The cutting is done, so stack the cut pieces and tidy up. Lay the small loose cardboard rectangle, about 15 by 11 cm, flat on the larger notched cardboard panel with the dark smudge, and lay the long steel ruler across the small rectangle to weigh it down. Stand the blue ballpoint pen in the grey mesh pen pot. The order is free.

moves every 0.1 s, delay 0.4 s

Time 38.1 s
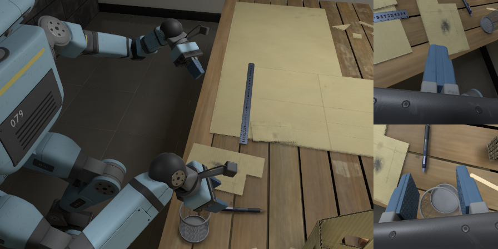C544 R524669360558580515515508401050e429658288 L515655463554557438441473424000e451687560

R514533516497506509500 L518524469508486508500
R510523511498504506500 L518524469508486509500
R506515506499502504500 L517523469508486509500
R503507503 L517524469508486508500e518491459
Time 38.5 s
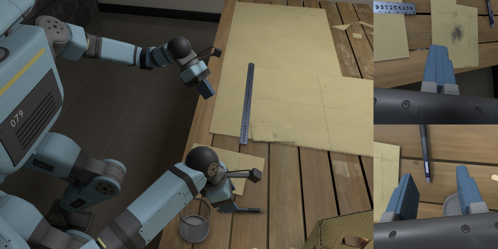C544 R532685368541591504502504400050e439660301 L522665451556569454459475412000e460688547

L517525469507487508500e518483464
R500500500500500500500 L517527469507487509500e519476467
L516529470507487508500e518475466
L515528473506489507500e514480467
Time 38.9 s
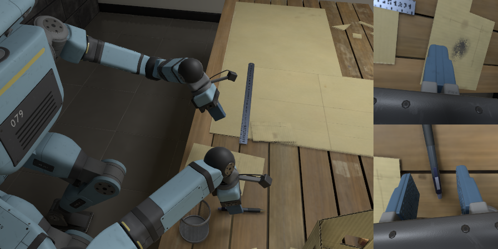C544 R537696373531595499496500400050e445662312 L531676437553581475482483403000e470688528

L512524478505491506500
R500499500 L509518484504493504500
L505513489502496503500e503493484
L503506495
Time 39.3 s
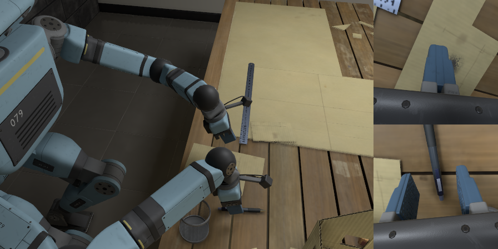C544 R537697374531595498495500400050e445663312 L538688424545589495504493400000e478679512

L501501499500499500500
hold
hold
R500502500 L500502500
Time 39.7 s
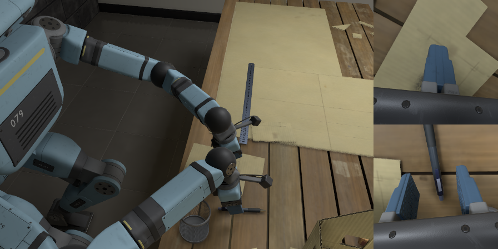C544 R537697374531595499495500400050e445663312 L542697416539592506515500401000e480675501

R499505500 L500505500
R499510500 L500509500
R499513500 L500512500
R498514499 L500514500
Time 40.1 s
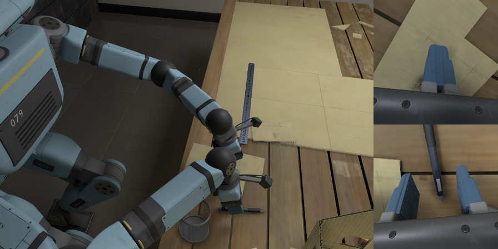C544 R537697374531595499495500400050e445663312 L543697416539592506516500401000e480674500

R498513499 L500513500
R499510500 L500510499
R499507500 L500507500
hold
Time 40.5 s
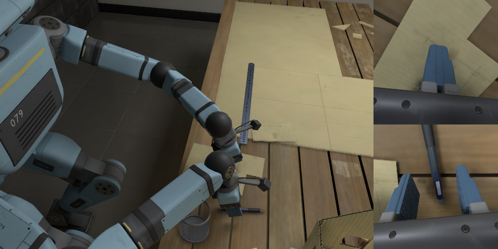C544 R537701374531595499495500400050e444664312 L543701416539592506516500401000e480676500

hold
hold
hold
R501501500
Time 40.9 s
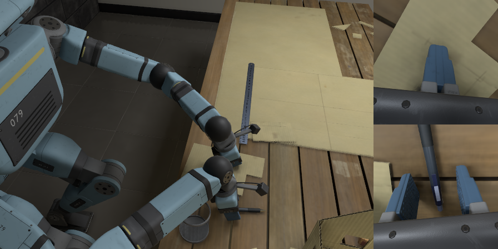C544 R536705374531595499495500400050e443666312 L543704415539592506516500401000e479677500

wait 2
L500503500
R501500500500499500460 L501502500
R501500500500499500460 L501501502
R501500500500500500460 L501501505
R500500500500500500460 L502502510
R500500500 L503502512
L502502510
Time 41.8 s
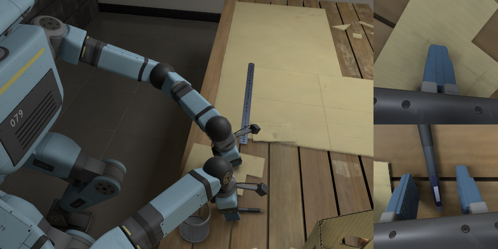C544 R536705374531595499496500400050e443667312 L543704415539592506516500401000e479677500

L501502507
L501502504
R500499500
R500496500
